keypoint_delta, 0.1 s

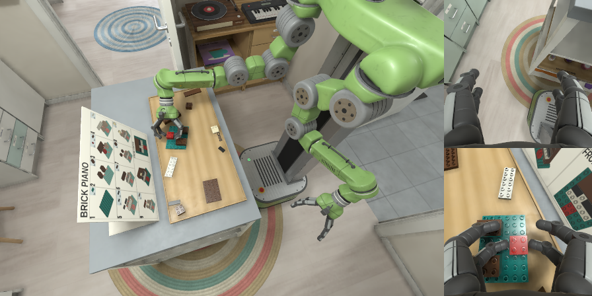R -241 793 488, -2 77 -63, -100 0 4, 56, tips 18 -35 136, 18 36 136, -18 25 135, -18 -24 135. L 356 844 132, -45 84 -31, -55 2 84, 126, tips 18 74 147, 18 -74 147, -18 -74 147, -18 74 147. Base. Camera 835, 1 88 48, 100 -1 0

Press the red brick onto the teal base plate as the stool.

R500496499496500500505500500t500500500i500500500m500510502r500490502 L500500500 B500500500
